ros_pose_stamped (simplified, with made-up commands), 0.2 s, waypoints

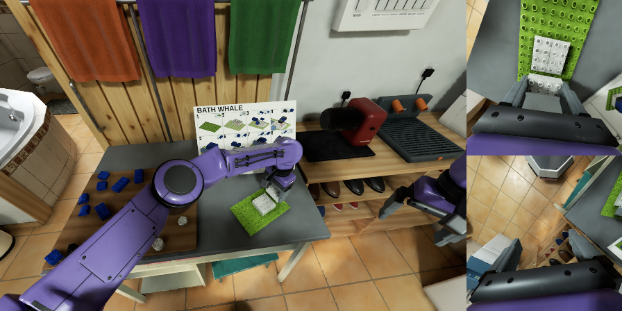R 351 -376 237, 0 0 -100, 50 86 0, 94. L 545 -120 56, 0 0 -100, 78 63 -1, 62. Base. Camera 132 6 640, 71 5 -70, 7 -100 0
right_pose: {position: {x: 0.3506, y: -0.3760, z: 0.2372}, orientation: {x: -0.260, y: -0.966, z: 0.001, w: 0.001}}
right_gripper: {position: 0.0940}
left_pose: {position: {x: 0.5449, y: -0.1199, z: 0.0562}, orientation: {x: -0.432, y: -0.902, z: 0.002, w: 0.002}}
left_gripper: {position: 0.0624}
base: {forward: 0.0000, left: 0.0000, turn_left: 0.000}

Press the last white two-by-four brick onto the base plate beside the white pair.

right_pose: {position: {x: 0.3504, y: -0.3761, z: 0.2371}, orientation: {x: -0.260, y: -0.966, z: 0.001, w: 0.001}}
left_pose: {position: {x: 0.5452, y: -0.1197, z: 0.0540}, orientation: {x: -0.432, y: -0.902, z: 0.002, w: 0.002}}
left_gripper: {position: 0.0524}
